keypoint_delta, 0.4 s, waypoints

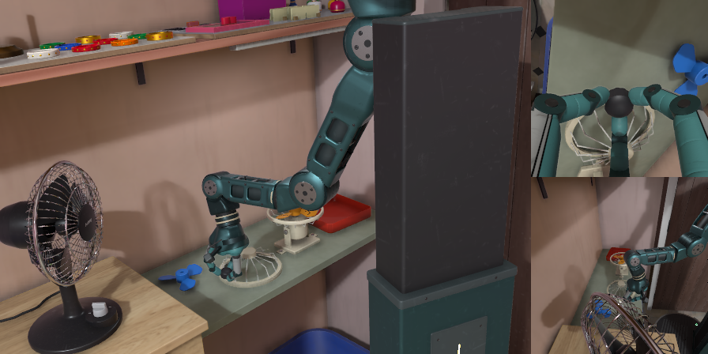R -162 699 1219, -19 95 26, -49 -32 81, 24, tips 0 -21 152, 17 10 151, -18 10 152. Base. Camera 1549, -3 34 94, 100 9 0

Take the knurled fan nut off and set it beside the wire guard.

R456523498518499461570523447t500517493i485486490m517486489 B500500500
